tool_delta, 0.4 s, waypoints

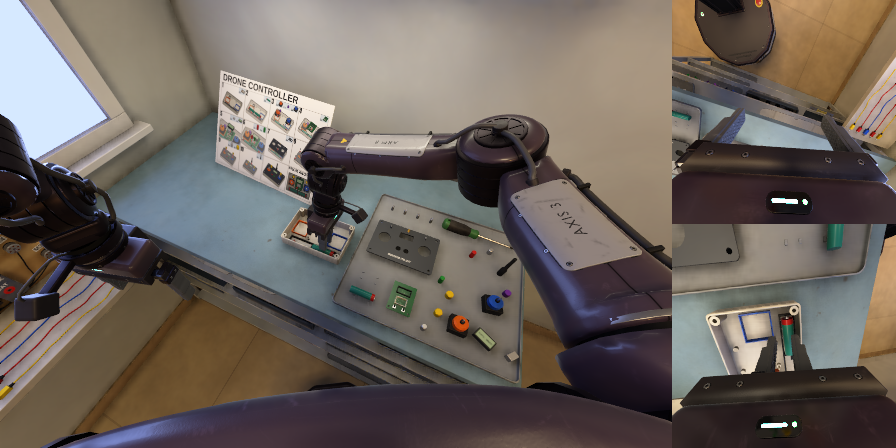R -27 601 391, -5 99 -13, -43 -14 -89, 20. L -302 414 181, 0 100 0, -99 0 15, 110. Base. Head -5 53. Camera 646, 0 80 60, 100 0 0

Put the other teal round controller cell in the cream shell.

R510507487501500475500 L500500500 B500500500
